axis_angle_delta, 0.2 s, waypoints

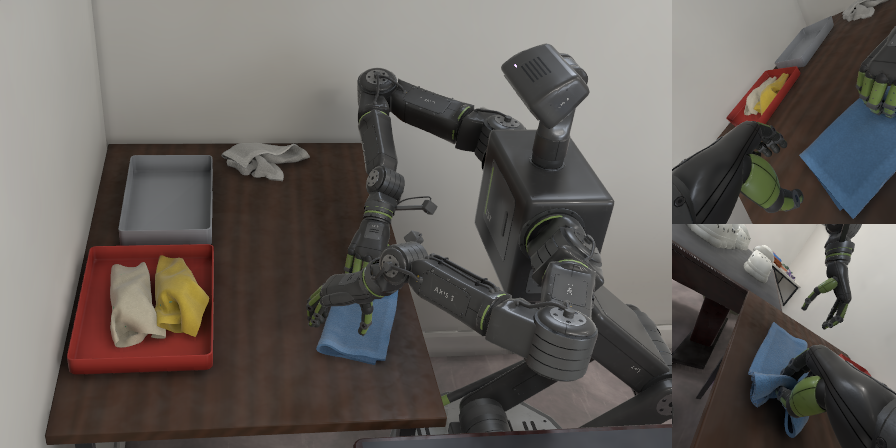R 344 6 822, 9 21 -97, 33 92 23, 0, tips 16 46 121, 20 60 125, 4 58 125, -13 54 122, -28 56 109. L 431 201 903, 0 -6 -100, -85 53 -3, 64, tips 15 -7 124, 21 -86 125, 4 -86 125, -13 -87 121, -28 -89 109. Base. Camera 633 1393 1935, -12 -82 -56, -99 11 6

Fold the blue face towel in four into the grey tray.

right position: 0.3 0.8 1.9; rotation: -0.40 0.28 -0.87 1.1; thumb: 0.3 2.4 -1.3; index: -0.1 -1.9 -0.7; middle: 0.1 -0.9 -0.4; ring: 0.0 -0.1 0.0; little: 0.1 -0.1 0.0
left position: 0.0 0.0 0.0; gripper: 6.4; thumb: 0.0 0.0 0.0; index: 0.0 0.0 0.0; middle: 0.0 0.0 0.0; ring: 0.0 0.0 0.0; little: 0.0 0.0 0.0
base: 0.0 0.0 0.0
